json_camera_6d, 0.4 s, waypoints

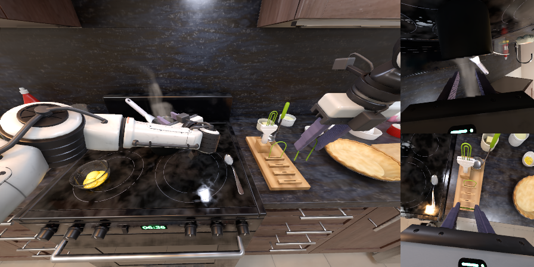R 316 34 390, -1 60 80, 100 -1 2, 43. L -139 -67 554, -62 -33 72, -78 36 -51, 50. Base. Head -6 35. Camera 433, 0 -82 -57
{"right": {"position": [0.316, 0.034, 0.390], "rotation": [-0.024, -0.798, 0.603, 1.000, -0.012, 0.023], "gripper": 0.043}, "left": {"position": [-0.139, -0.067, 0.554], "rotation": [0.088, 0.873, 0.479, -0.783, 0.357, -0.508], "gripper": 0.050}, "base": [0.000, 0.000, 0.000], "head": [-0.101, 0.610]}

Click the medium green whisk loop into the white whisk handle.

{"right": {"position": [0.299, -0.039, 0.438], "rotation": [-0.023, -0.797, 0.603, 1.000, -0.013, 0.021], "gripper": 0.033}, "left": {"position": [-0.140, -0.067, 0.555], "rotation": [0.088, 0.874, 0.478, -0.784, 0.357, -0.508], "gripper": 0.050}, "base": [0.000, 0.000, 0.000], "head": [-0.102, 0.610]}
